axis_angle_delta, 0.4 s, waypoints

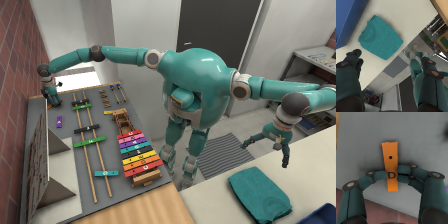R 376 -760 836, 6 -5 -100, 3 100 -5, 19, tips 0 -19 130, 12 18 131, -12 17 131. L 339 402 1081, 0 0 -100, 0 -100 0, 126, tips 0 75 145, 12 -74 147, -12 -74 147. Base. Camera 929 256 1646, -70 -31 -65, -46 89 8

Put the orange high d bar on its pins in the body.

right position: 0.0 0.0 -0.1; gripper: 0.4; thumb: 0.0 0.8 -0.6; index: 0.0 -0.7 -0.3; middle: 0.0 -0.8 -0.4
left position: 0.0 0.0 0.0; rotation: 0.34 0.94 0.02 0.1
